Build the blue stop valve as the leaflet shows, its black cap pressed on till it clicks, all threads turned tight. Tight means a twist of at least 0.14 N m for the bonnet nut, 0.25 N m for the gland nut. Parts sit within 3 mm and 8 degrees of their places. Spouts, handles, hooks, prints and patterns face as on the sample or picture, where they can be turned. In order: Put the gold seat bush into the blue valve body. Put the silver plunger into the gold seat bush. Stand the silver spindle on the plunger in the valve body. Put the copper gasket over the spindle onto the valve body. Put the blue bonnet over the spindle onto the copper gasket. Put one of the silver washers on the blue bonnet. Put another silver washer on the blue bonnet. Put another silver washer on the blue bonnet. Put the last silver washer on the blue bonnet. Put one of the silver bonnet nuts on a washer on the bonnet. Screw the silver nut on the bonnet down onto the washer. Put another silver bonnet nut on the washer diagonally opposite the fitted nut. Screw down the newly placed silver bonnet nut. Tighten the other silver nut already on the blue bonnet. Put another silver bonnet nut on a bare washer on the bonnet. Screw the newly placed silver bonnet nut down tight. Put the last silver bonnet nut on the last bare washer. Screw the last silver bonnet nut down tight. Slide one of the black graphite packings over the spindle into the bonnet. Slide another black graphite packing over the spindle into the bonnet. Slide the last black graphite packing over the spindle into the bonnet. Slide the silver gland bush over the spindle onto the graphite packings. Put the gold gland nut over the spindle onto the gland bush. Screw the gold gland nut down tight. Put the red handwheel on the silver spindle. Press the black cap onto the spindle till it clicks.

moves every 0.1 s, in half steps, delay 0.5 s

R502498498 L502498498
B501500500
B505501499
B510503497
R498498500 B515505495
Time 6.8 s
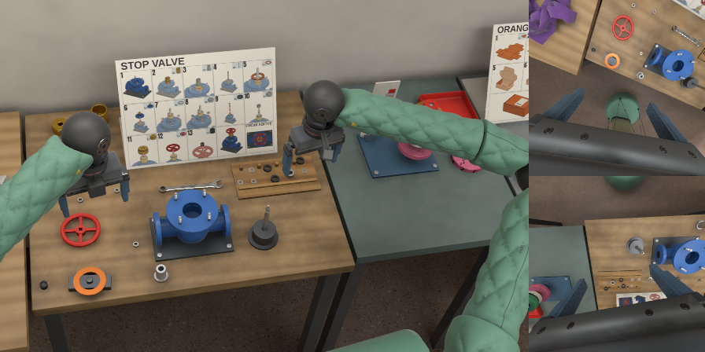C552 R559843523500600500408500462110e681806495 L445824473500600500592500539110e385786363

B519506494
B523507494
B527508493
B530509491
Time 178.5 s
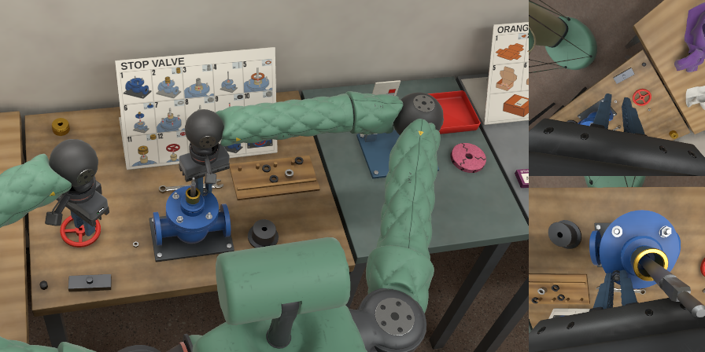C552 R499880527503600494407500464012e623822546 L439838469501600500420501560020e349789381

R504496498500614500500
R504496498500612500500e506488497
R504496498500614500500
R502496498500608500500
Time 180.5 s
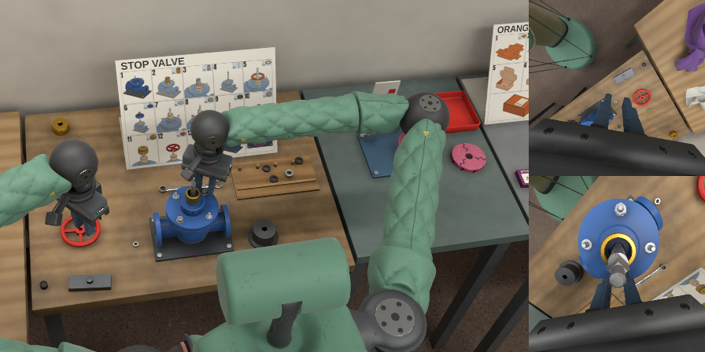C552 R500880527500600493400500510020e625822545 L439838469501600500420501560020e349789381

hold
R504498499500502500489
R502498500500500500500
R502498500500504500500
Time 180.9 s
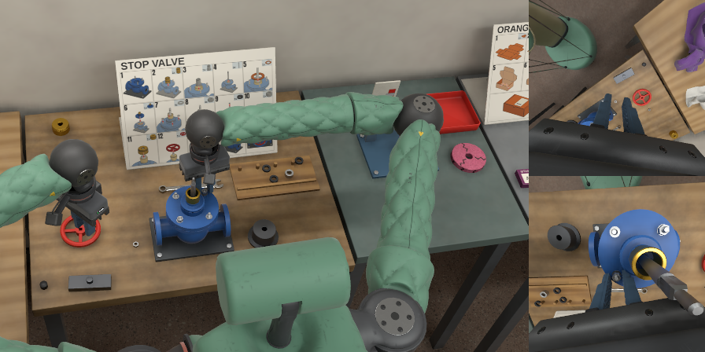C552 R499880527503600494409500458020e623823546 L439838469501600500420501560020e349789381

R504496498500538500500e502498500
R504496498500576500500
R504496498500600500496
R504496498500612500500e510494497
R504496498500612500500
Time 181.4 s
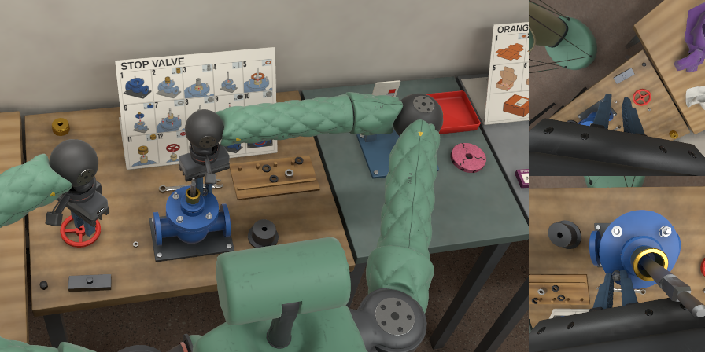C552 R499880527503600494409500458013e623823546 L439838469500600500420501560020e349789381

R504496498500614500500
R504496498500614500500e510488497
R504496498500614500500
R504496498502610500500
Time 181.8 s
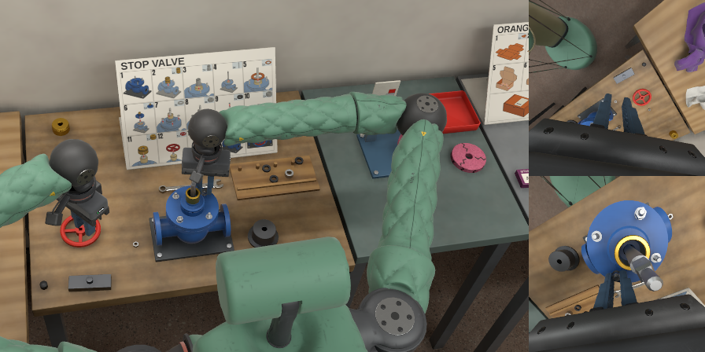C552 R500880527499600493402500520012e625821545 L439838469500600500420501560020e349789381

R502496498500604500500
R502496498500582500510e496492501
R502496498500548500508
R502496498500500500500
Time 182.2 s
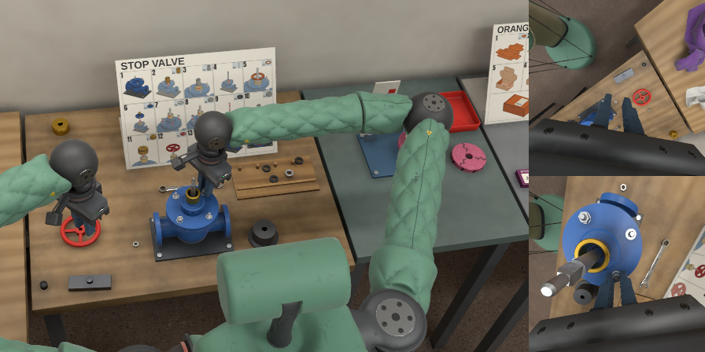C552 R500880527494600497457500590012e628818544 L439838468501600500420501560020e349789381

R502496500500448500500
R502498500500410500500e499514504
R502498500500392500500
R502496500500390500500
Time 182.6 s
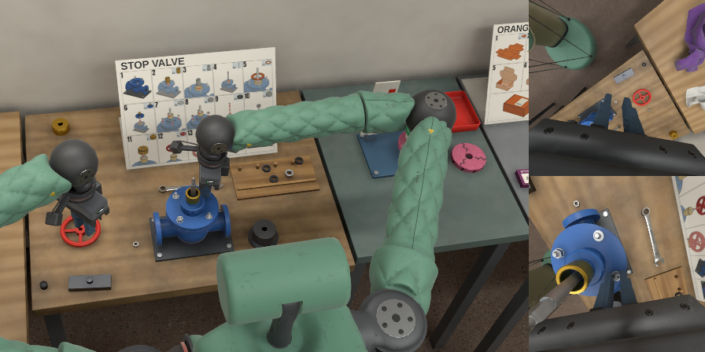C552 R500880527493600500502500600019e628816544 L439838469501600500420501560020e349789381

R502498500500388500500e489522506
R502498500500388500500
R500498498500388500500e481514507
R500496498500386500500
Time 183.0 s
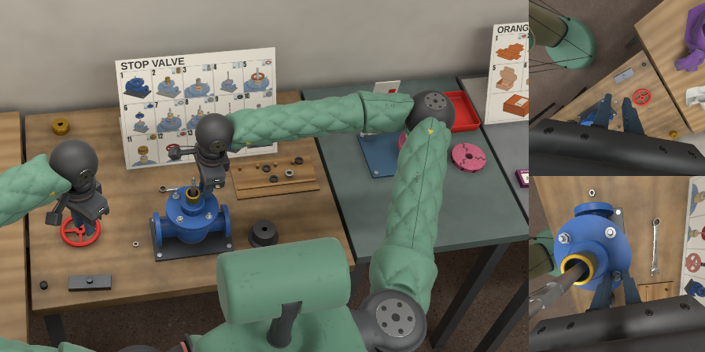C552 R500880527495600496443500582020e628818544 L439838469500600500420501560020e349788381

R502498500500390500500
R502498498500400500489e478510505
R502498498500432500500
hold
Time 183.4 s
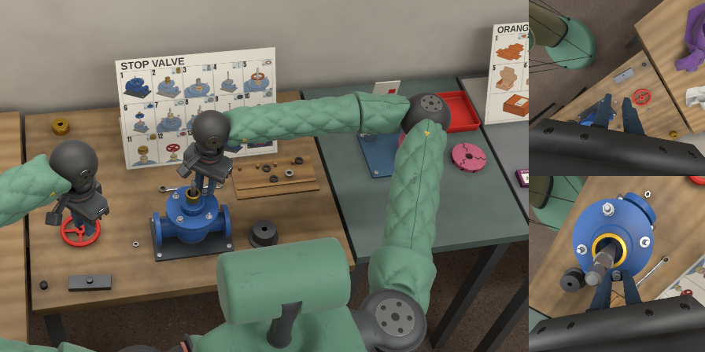C552 R499880527499600493401500516020e626821545 L439838469501600500420501560020e349789381

R502496500500524500500
R504496499500570500500
R504496499500598500496e512498498
R504496499500608500500
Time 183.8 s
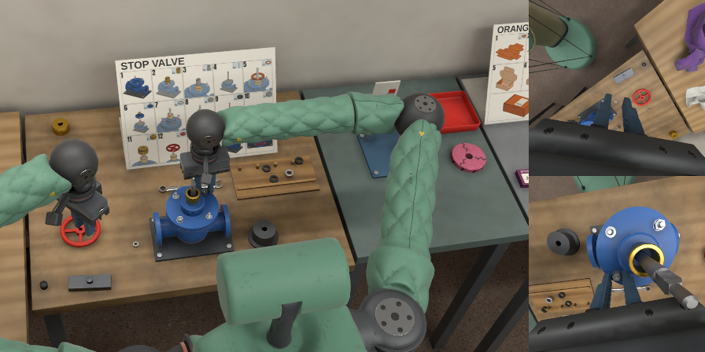C552 R499880527503600494408500460013e623822546 L439838469501600500420501560020e349789381

R504496499500612500500e512490496
R504496498500616500500
R504496498502616500500
R504496498502612500500e504486498
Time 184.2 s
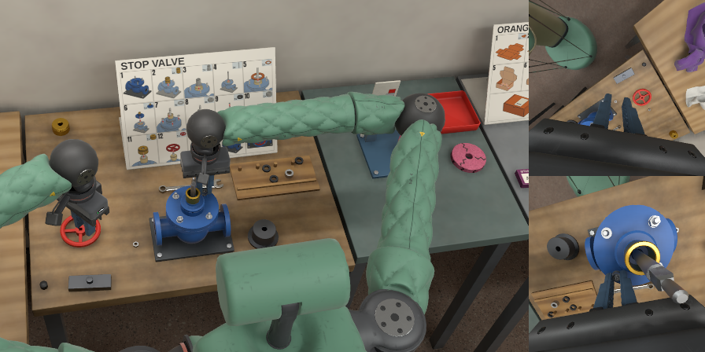C552 R499880527501600493400500497012e624822545 L439838469500600500420501560020e349789381

R504496498500612500500
R504496498500606500500
R504496498500590500510
R504496498500556500508e496492501
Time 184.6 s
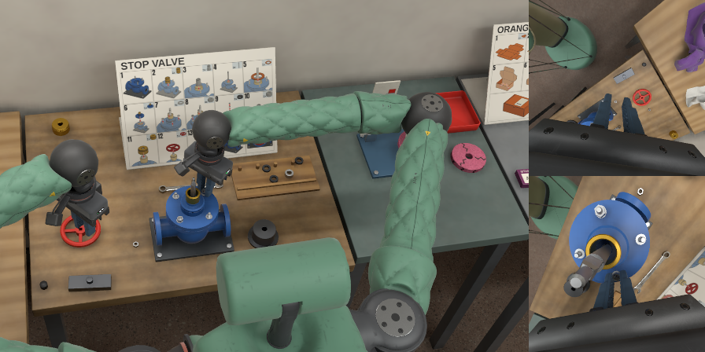C552 R500880527495600496436500577012e627820544 L439838469501600500420501560020e349789381

R502496498500510500500
R502496498500456500500
R502498500500416500500
R502498502500396500500e497520504
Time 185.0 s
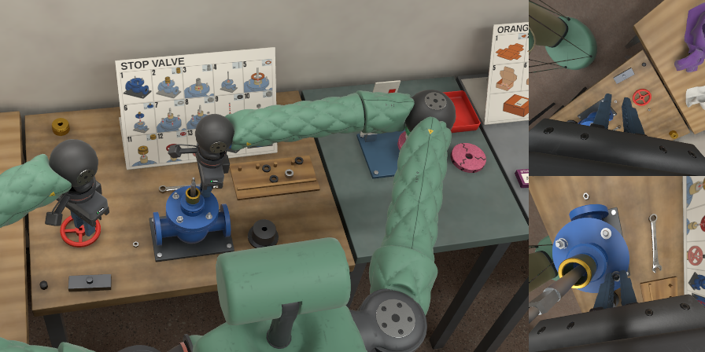C552 R500880527493600500494500600012e628817544 L439838468501600500420501560020e349789381

R502498500500390500500
R500498498500388500500e485514506
R500498498500386500500
R502496500500386500500
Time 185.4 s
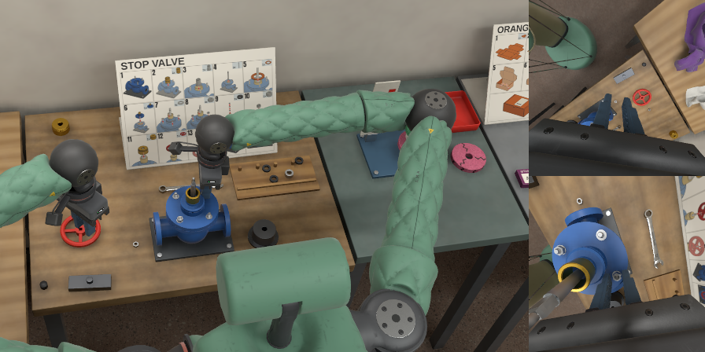C552 R500880527494600498473500596020e628817544 L439838468500600500420501560020e349789381

R502498500500388500500e483516506
R502498500500392500500
R500498498500394500500
R502498498500424500500
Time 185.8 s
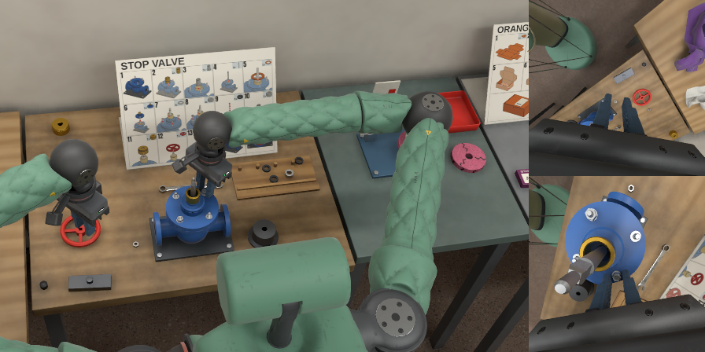C552 R500880527497600494412500548020e626820545 L439838469500600500420501560020e349789381

R502496498500462500500
hold
hold
R502498500500500500489
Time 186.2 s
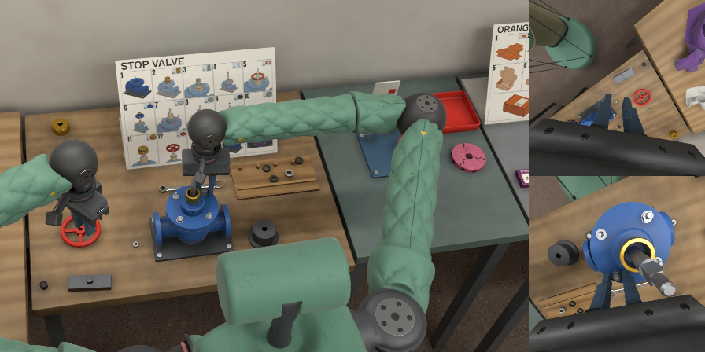C552 R499880527502600494404500474020e623822546 L439838469500600500420501560020e349789381

hold
R502498498500504500500e494496501
R504498498500538500500
R504498499500576500500
